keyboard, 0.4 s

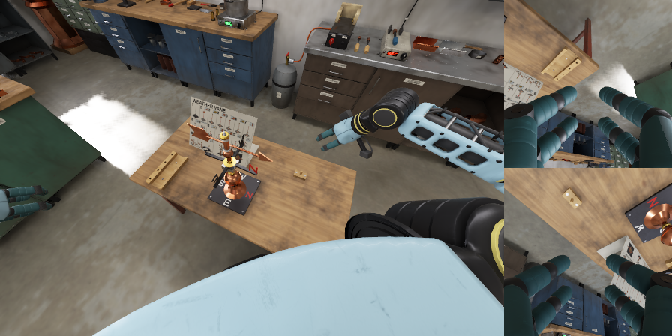R 262 436 390, -19 90 39, -90 0 -44, 35, tips 18 -25 131, 19 26 131, -19 26 131, -19 -25 131. L -525 385 148, -17 87 47, -94 0 -34, 21, tips 19 19 131, 19 -19 131, -19 -19 131, -19 19 131. Base. Camera 854, 0 84 54, 100 0 0

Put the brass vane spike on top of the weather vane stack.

R> a6 f66 s61 k5 q8 l3 L> x1
